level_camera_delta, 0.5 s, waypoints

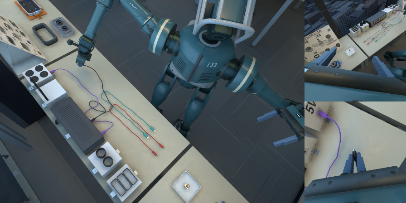R -320 966 744, -34 94 5, 13 -1 99, 11. L 530 634 239, -79 56 -24, -3 35 93, 110. Base. Camera 1038, 11 88 47, 99 -12 0

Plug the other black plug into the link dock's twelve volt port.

R499507415499435499498 L500500500 B500500500
